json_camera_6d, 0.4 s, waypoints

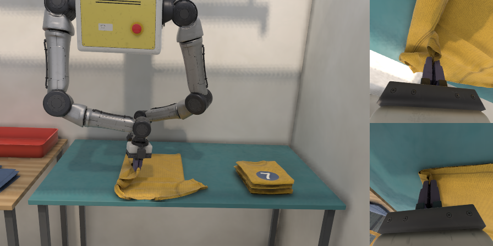R -261 130 1688, -33 91 25, 94 31 14, 3. L -197 182 1375, -15 96 25, 92 5 38, 3. Base. Camera 668, 5 -96 -29
{"right": {"position": [-0.261, 0.130, 1.688], "rotation": [-0.053, -0.287, 0.956, 0.941, 0.307, 0.145], "gripper": 0.003}, "left": {"position": [-0.197, 0.182, 1.375], "rotation": [-0.354, -0.291, 0.889, 0.923, 0.046, 0.383], "gripper": 0.003}, "base": [0.000, 0.000, 0.000]}

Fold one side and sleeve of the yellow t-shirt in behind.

{"right": {"position": [-0.248, 0.138, 1.691], "rotation": [-0.049, -0.289, 0.956, 0.918, 0.365, 0.157], "gripper": 0.000}, "left": {"position": [-0.168, 0.204, 1.383], "rotation": [-0.488, -0.275, 0.828, 0.857, 0.031, 0.515], "gripper": 0.000}, "base": [0.000, 0.000, 0.000]}
